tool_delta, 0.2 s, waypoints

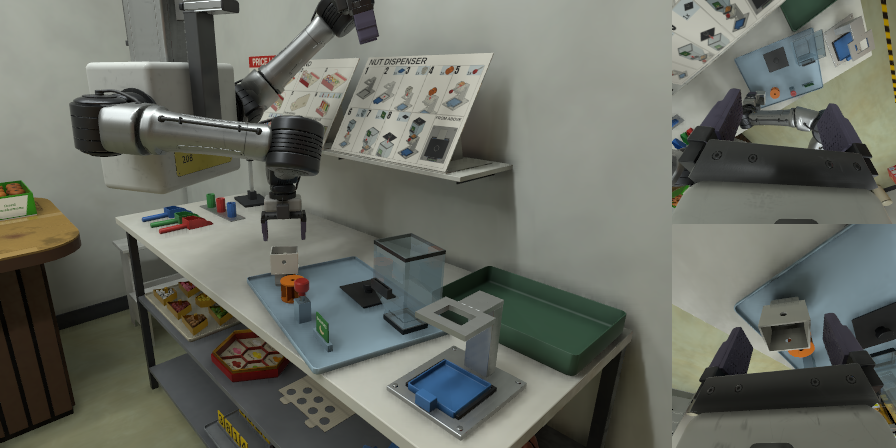R -140 412 1160, 0 100 0, 100 0 10, 88. L 67 -72 1036, 26 97 -1, -5 0 -100, 94. Base. Camera 545, 0 31 95, 100 1 0

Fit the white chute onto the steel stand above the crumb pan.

R491499501500500501500 L500500500
